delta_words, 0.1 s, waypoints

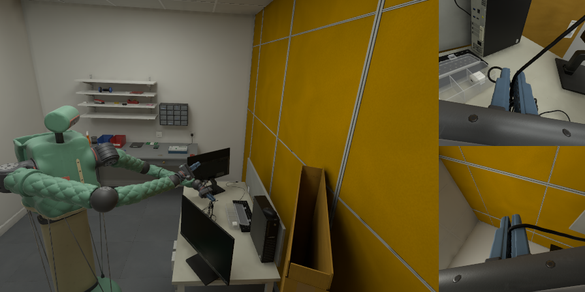R -116 665 1516, 72 -38 58, 53 84 -10, 3. L -2 1034 1668, 68 23 -69, -71 0 -70, 8. Camera 1236, 1 33 94, 100 -4 0

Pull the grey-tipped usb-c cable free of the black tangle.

R up 10 tipaway 0 close 3 L right 2 down 2 tipnear 2 ccw 3 tipright 2 open 1
